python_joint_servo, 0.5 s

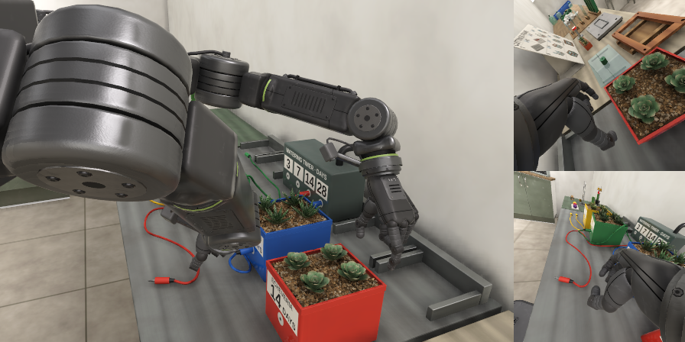R joints 95 4 -132 94 -7 20 120, 344 122 903, -44 10 -89, 9 99 7, 11, tips 14 23 91, 15 56 91, 5 37 63, -8 34 55, -18 33 50. L joints 77 25 -84 56 103 -61 -38, 633 114 949, -13 5 -99, -46 88 10, 45, tips 13 0 101, 12 -79 102, 5 -36 63, -8 -34 55, -18 -33 50. Torso joints 773. Base. Camera 492 -432 1300, -8 92 -38, 100 9 1
right.servo_j([1.662, 0.070, -2.300, 1.640, -0.129, 0.347, 2.090])
right.gripper.move(0.011)
right.move_thumb(0.014, 0.023, 0.091)
right.move_index(0.015, 0.056, 0.091)
right.move_middle(0.005, 0.037, 0.063)
right.move_ring(-0.008, 0.034, 0.055)
right.move_little(-0.018, 0.033, 0.050)
left.servo_j([1.346, 0.443, -1.467, 0.971, 1.792, -1.057, -0.655])
left.gripper.move(0.045)
left.move_thumb(0.013, 0.000, 0.101)
left.move_index(0.012, -0.079, 0.102)
left.move_middle(0.005, -0.036, 0.063)
left.move_ring(-0.008, -0.034, 0.055)
left.move_little(-0.018, -0.033, 0.050)
torso.move(0.773)
base.move(0.000, 0.000, 0.000)

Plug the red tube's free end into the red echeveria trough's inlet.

right.servo_j([1.540, -0.124, -2.275, 1.437, -0.350, 0.512, 2.211])
right.gripper.move(0.012)
right.move_thumb(0.015, 0.022, 0.090)
right.move_little(-0.018, 0.033, 0.049)
left.servo_j([1.352, 0.443, -1.479, 0.971, 1.803, -1.051, -0.656])
left.gripper.move(0.044)
left.move_thumb(0.013, -0.001, 0.100)
left.move_middle(0.005, -0.037, 0.062)
left.move_little(-0.017, -0.033, 0.050)
